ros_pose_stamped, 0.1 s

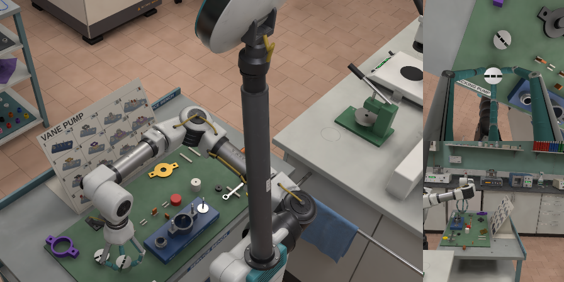R 388 173 71, 0 0 -100, -1 -100 0, 40, tips 0 -27 199, 22 13 199, -23 14 200. Camera -281 596 1375, 45 -53 -72, -73 -68 5
pose: {position: {x: 0.3885, y: 0.1730, z: 0.0711}, orientation: {x: 1.000, y: -0.007, z: 0.000, w: 0.002}}
gripper: {position: 0.0404}
thumb: {thumb_x: 0.0000, thumb_y: -0.0267, thumb_z: 0.1990}
index: {index_x: 0.0222, index_y: 0.0133, index_z: 0.1995}
middle: {middle_x: -0.0234, middle_y: 0.0139, middle_z: 0.1996}

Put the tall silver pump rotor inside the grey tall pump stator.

pose: {position: {x: 0.3880, y: 0.1700, z: 0.0763}, orientation: {x: 1.000, y: -0.009, z: 0.000, w: 0.002}}
gripper: {position: 0.0256}
thumb: {thumb_x: 0.0000, thumb_y: -0.0133, thumb_z: 0.1954}
index: {index_x: 0.0047, index_y: 0.0026, index_z: 0.1938}
middle: {middle_x: -0.0060, middle_y: 0.0032, middle_z: 0.1940}
